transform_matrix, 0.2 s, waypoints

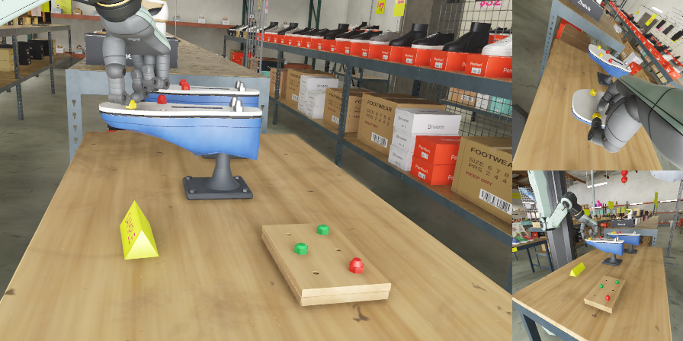R 183 348 162, 0 0 -100, -64 77 0, 7, tips 22 37 128, 24 76 131, 8 52 89, -14 49 79. Base. Camera 932 64 297, -77 56 -29, 57 82 6
matrix: -0.770 -0.638 -0.001 0.183 -0.638 0.770 -0.005 0.348 0.004 -0.003 -1.000 0.162; gripper: 0.007; thumb: 0.022 0.037 0.128; index: 0.024 0.076 0.131; middle: 0.008 0.052 0.089; ring: -0.014 0.049 0.079
base: 0.000 0.000 0.000

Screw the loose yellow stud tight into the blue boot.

matrix: -0.775 -0.631 -0.001 0.183 -0.631 0.775 -0.004 0.348 0.003 -0.002 -1.000 0.159; gripper: 0.003; thumb: 0.022 0.041 0.128; index: 0.024 0.071 0.131
